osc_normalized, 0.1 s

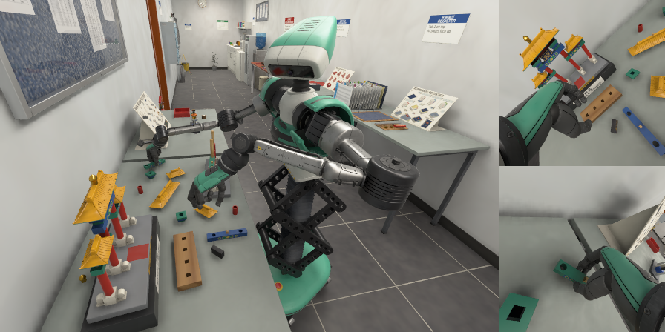R 673 -351 27, 0 0 -100, 57 -82 0, 19, tips 15 30 124, 24 63 126, 7 63 125, -10 41 58, -21 40 53. L 419 299 224, 0 0 -100, -100 10 0, 37, tips 15 -21 124, 24 -72 125, 7 -73 126, -10 -41 66, -21 -39 59. Base. Camera 437 865 672, -20 -84 -50, -98 22 3

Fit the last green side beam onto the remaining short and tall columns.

[-0.061, 0.044, 0.107, 0.000, -0.002, 0.079, 0.91, 0.000, 0.000, 0.000, 0.000, 0.000, 0.000, 0.000, 0.000, 0.000, 0.000, 0.004, -0.009, 0.000, 0.000, 0.000, 0.000, 0.000, 0.000, 0.000, 0.000, 0.000, 0.24, 0.000, 0.000, 0.000, 0.000, 0.000, 0.000, 0.000, 0.000, 0.000, 0.000, 0.000, 0.000, 0.000, 0.000, 0.000, 0.000, 0.000, 0.000]
